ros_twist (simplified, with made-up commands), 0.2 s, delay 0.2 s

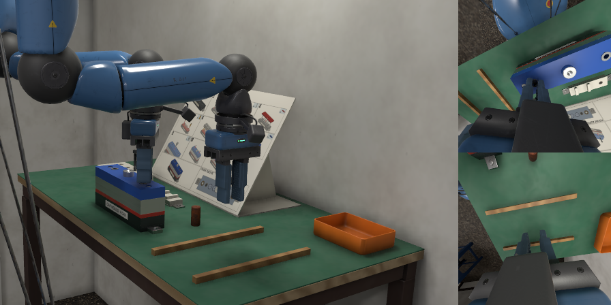R 387 -281 111, 0 0 -100, 100 0 0, 23. L 319 -70 107, 0 0 -100, 56 83 0, 11. Base. Camera -248 -1121 415, 58 78 -21, 81 -59 4

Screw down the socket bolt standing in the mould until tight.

right_twist: {linear: {x: 0.000, y: 0.000, z: 0.000}, angular: {x: 0.00, y: 0.00, z: 0.00}}
right_gripper: {position: 0.023}
left_twist: {linear: {x: 0.001, y: 0.002, z: 0.000}, angular: {x: 0.00, y: -0.01, z: 0.01}}
left_gripper: {position: 0.021}
cmd_vel: {linear: {x: 0.000, y: 0.000}, angular: {z: 0.00}}
